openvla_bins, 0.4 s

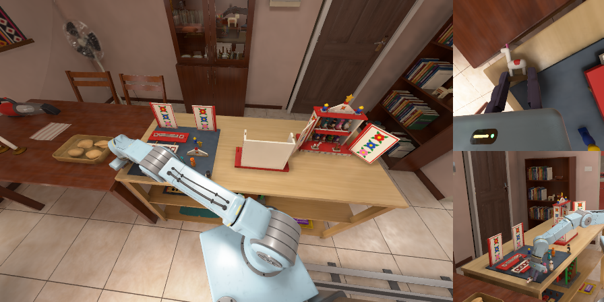R -548 60 838, -39 44 81, 43 -69 58, 31. Base. Head -19 49. Camera 711, 0 -66 -76

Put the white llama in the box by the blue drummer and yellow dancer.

130 122 130 128 127 127 1 128 128 128 128 128
